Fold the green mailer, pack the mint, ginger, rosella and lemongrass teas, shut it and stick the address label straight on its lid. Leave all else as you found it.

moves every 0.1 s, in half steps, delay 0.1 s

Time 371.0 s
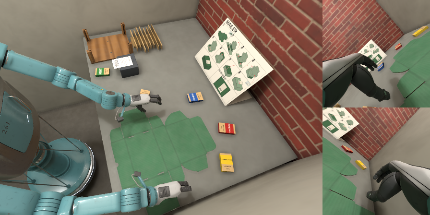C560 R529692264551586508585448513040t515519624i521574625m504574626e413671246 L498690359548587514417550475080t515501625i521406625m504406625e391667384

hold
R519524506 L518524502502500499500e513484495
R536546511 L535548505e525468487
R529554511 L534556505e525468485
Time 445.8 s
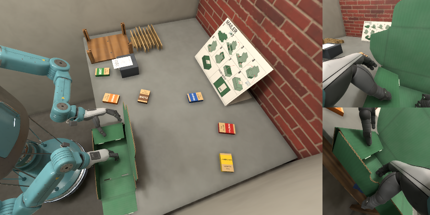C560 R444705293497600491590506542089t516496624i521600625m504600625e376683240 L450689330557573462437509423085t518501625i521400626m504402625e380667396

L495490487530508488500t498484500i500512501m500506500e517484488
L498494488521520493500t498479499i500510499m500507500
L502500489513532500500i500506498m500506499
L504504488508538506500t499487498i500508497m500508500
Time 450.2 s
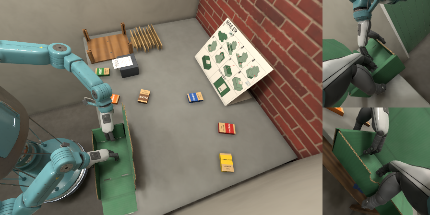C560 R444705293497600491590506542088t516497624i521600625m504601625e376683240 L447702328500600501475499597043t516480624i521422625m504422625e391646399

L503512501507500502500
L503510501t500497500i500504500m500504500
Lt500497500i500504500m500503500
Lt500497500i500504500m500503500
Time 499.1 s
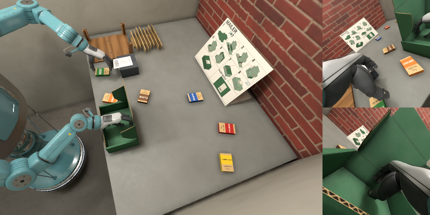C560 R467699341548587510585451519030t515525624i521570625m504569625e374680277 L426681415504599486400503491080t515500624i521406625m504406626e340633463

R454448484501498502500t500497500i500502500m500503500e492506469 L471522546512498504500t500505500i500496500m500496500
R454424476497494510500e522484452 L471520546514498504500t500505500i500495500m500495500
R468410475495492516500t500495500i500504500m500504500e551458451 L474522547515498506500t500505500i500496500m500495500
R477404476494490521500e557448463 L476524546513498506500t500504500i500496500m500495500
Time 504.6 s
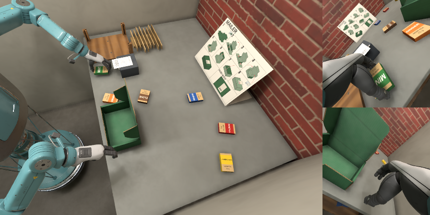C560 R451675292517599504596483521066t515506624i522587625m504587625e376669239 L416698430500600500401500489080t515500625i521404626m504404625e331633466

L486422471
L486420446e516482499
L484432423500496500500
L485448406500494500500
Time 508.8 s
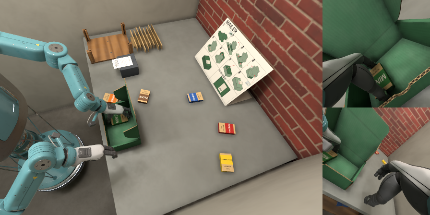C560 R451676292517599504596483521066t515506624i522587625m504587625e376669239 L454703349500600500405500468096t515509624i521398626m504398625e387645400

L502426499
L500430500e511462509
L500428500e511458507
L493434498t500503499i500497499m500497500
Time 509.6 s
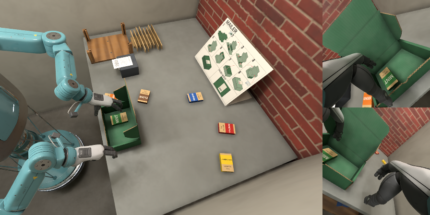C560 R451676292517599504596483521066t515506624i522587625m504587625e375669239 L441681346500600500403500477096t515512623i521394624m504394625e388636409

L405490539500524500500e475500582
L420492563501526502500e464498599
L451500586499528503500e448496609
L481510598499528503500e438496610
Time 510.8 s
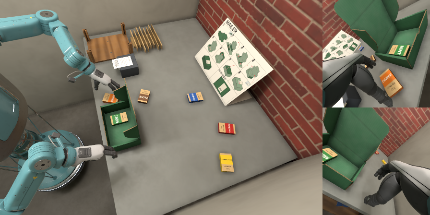C560 R451675292517599504596483521066t515506624i522587625m504587625e376669239 L437688382500600500401500515096t515513623i521394624m504394625e369636445

L500500500
L501520497
L506558494
L508582493
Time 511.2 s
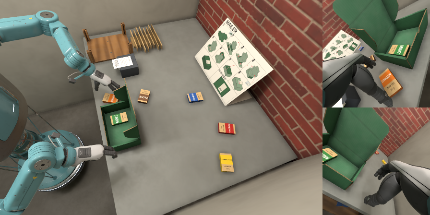C560 R451675292517598504596483521066t515506624i522587625m504587625e376669239 L438693381500600500401500515096t515513623i521394624m504394625e369638444

L505582496
L500558500e499522490
L498528501
hold
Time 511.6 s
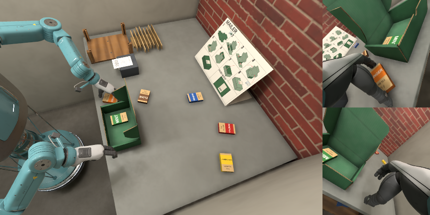C560 R451675292517598504596483521066t515506624i522587625m504587625e375669239 L438705381500600500401500515096t515513623i521394624m504394625e369644441

hold
Lt500495501i500509501m500506500
Lt500489501i500515501m500511500
Lt500485501i500514500m500512500
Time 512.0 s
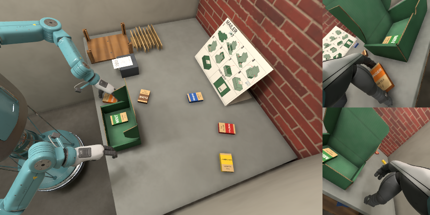C560 R451675292517599504596483521066t515506624i522587625m504587625e375669239 L438705381500600500401500515091t515507624i521403625m504399625e369644441

Lt500487500i500505500m500512500
Lt500498500m500499500
Lt500496501i500506501m500499500
Lt500492502i500510501m500501500
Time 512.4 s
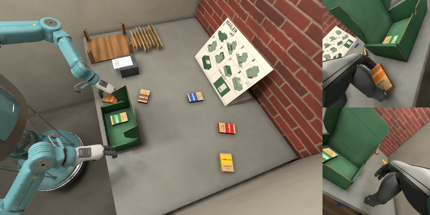C560 R451675292517599504596483521066t515506624i522587625m504587625e375669239 L438705381500600500401500515082t515502624i521406625m504404625e369644441

Lt500490502
Lt501488501i499510500m500504500
hold
hold
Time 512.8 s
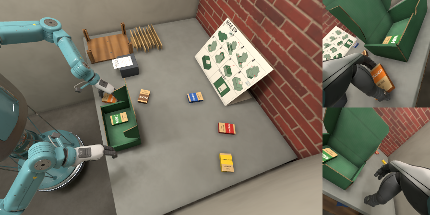C560 R451675292517599504596483521066t515506624i522587625m504587625e375669239 L438705381500600500401500515080t515502624i521408625m504406625e369644441

Li500509501m500502500
hold
L497492499
L488456496
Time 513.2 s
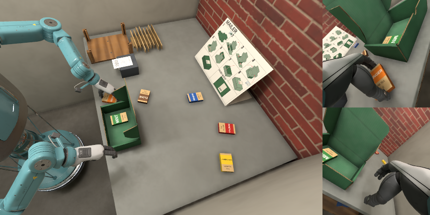C560 R451675292517599504596483521066t515506624i522587625m504587625e375669239 L438705381500600500401500515080t515501624i521407625m504406625e369644441

L475418488500498500500
L452408476500490500500
L435418465501480502500e511472501
L424434452501474502500e524480483
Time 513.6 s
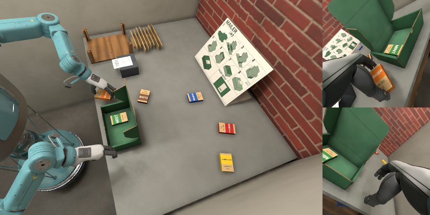C560 R451675292517599504596483521066t515506624i522587625m504587625e375669239 L429688377500600500400500508080t515501624i521407625m504406625e369638443

L425448437501472502500e540490461
L451464419500470500500e558502427
L488476409500468500500e569504398
L537488416501470502500
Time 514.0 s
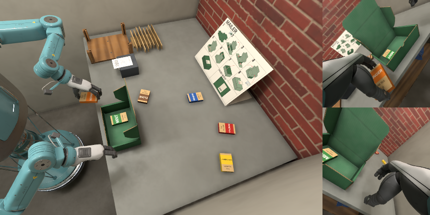C560 R451675292517599504596483521066t515506624i522587625m504587625e376669239 L419680361500600500401500487080t515501624i521407625m504406625e380637430

L577498434501476502500
L599502451500482500500
L608502463499486498500
L611502472499490498500e520484430
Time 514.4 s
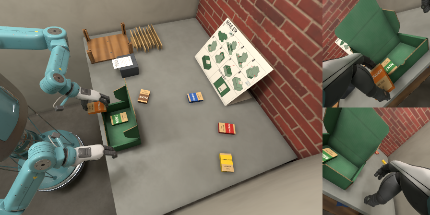C560 R451675292517599504596483521066t515506624i522587625m504587625e376669239 L438679350499600500404499472080t515501624i521407625m504406625e388637411

L607510480499492498500e516484431
L576546495e505510454
L541586509e495538480
L517600513499500498500e490548495
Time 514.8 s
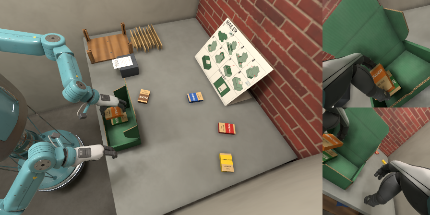C560 R451676292517599504596483521066t515506624i522587625m504587625e375669239 L454688348499600500405499468080t515501624i521407625m504406625e389638401

L505588509t500492501i499507501e490542495
L501554502t500497500i500502500m500501500
Lt500501500i500499500m500499500
Lt500501500i500499500m500498500
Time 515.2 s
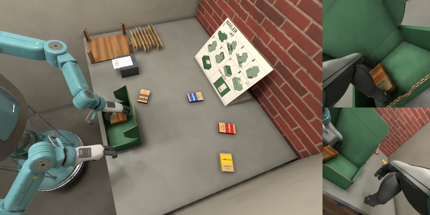C560 R451675292517598504596483521066t515506624i522587625m504587625e376669239 L454700349499600500405499468082t515503624i521406625m504406625e388644400

Lt500501500i500498500m500498500
Lt500502500i500498500m500497500
Lt500505500i500494500m500494500
Lt500505500i500493500m500494500
hold
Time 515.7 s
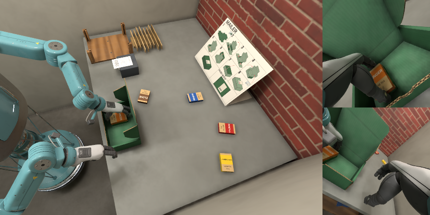C560 R451675292517599504596483521066t515506624i522587625m504587625e376669239 L454700349500600500405500468094t515509624i521399625m504399625e388644400

hold
Lt500499500
hold
hold
hold
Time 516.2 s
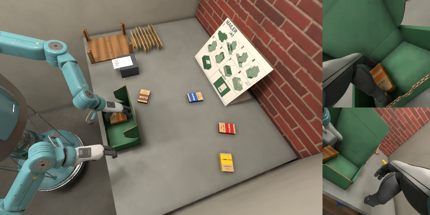C560 R451675292517599504596483521066t515506624i522587625m504587625e376669239 L454700349500600500405500468096t515508624i521397625m504398625e388644400

L500466500
L500430500
L500412500
R501498496500502500500t500497500i500503500m500503500 L493418498
R509490471501512502500t500492500i500509500m500508500 L461434486501500497500e505470513
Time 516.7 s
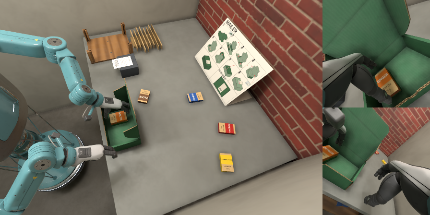C560 R451675292517598504596483521066t515506624i522587625m504588625e376669239 L454687349500600500405500468096t515508624i521397625m504398625e389637402

R517482445501522504500t500487500i499513500m500513500 L426452477504500492500e501482516
R522478433501526504500t501485499i499512500m500516500 L408458483505500490500e498490524
R523476431501528504500 L406456505504500488500e496490533
R523476431501528504500i500505499 L418452532504500488500
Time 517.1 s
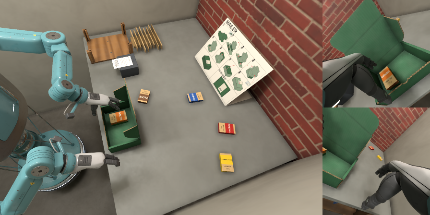C560 R454672281515599503599485506096t515491624i521603625m504603626e377666236 L439676346506600502405506469096t515508624i521397625m504398625e389634408

R521476432499528504500t500498499 L435452558504500488500e488470563
R521476432499528504500 L464458580504500488500e480456579
R523476433501528504500 L492470594506498487500e471464588
R523476433501528504500 L527486597505498490500e466482579
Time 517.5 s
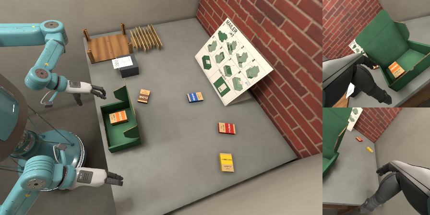C560 R458667266512599501598488486096t515488623i521606624m504606625e379661234 L429666359516599505406517469096t515508624i521397625m504398625e385627423

R523476431501528504500 L551498588504500492500e465494569
R523478431501528504500 L569510578504500492500e471500550
R520478436501526504500 L571516565504500492500e478510533
R514486459499516503500 L547512539502500495500e488516515
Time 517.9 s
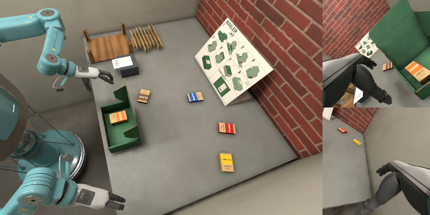C560 R463662252509600500594492466096t515488623i521606624m504606625e382656233 L440666377522597508408524469096t515508624i521397625m504398625e379627434

R506496485498506501500 L520504514
hold
L500500500
hold
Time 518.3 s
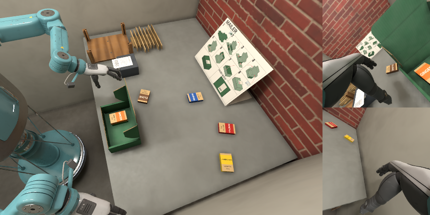C560 R464661248508600499592492461096t515488623i521606624m504606625e383655233 L445667380524597508408525470096t515508624i521397625m504398625e378628435

hold
hold
R499500498
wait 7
B503497505
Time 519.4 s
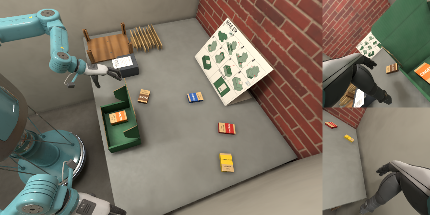C560 R464661248508600499592492462096t515488623i521606624m504606625e382655233 L445667380524597508408525469096t515508624i521397625m504398625e378628435

B508492514
B514485526
L502502499 B521479536
R502502499 B527473546
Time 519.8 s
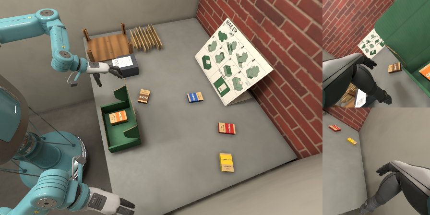C560 R476661255509600500594492468096t515488623i521606624m504606625e396655234 L447667385523597510411525463096t515508624i521397625m504398625e377628435

B532468555
B536465563
B539462568
B542459573
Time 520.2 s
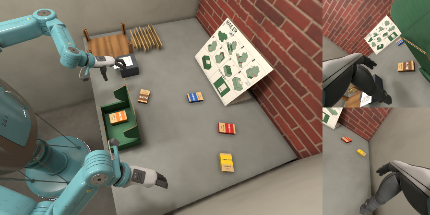C560 R504661276508600501599492486096t515488623i521606624m504606625e429655240 L452667398521597514419525447096t515508624i521397625m504398625e374629435

B545458576
B546457578
B546457578
B545458576
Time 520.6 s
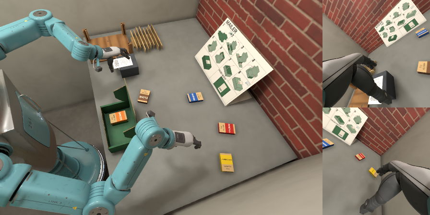C560 R534661309508600503599492510096t515488623i521606624m504606625e470655257 L454667416517597519434525429096t515508624i521397625m504398625e370629433

B542460573
B539462568
B536465562
B531469554
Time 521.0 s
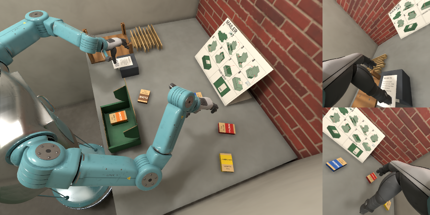C560 R554661345507600504595492530096t515488623i521606624m504606625e501655280 L453667432513597522450525417096t515508624i521397625m504398625e367628431

B526474546
B520480536
B514486525
B508492514
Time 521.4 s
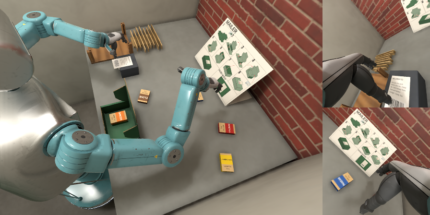C560 R561661366506600505591492541096t515488623i521606624m504606625e516655295 L451667441510597523460525412096t515508624i521397625m504398625e365628430

hold
hold
hold
hold
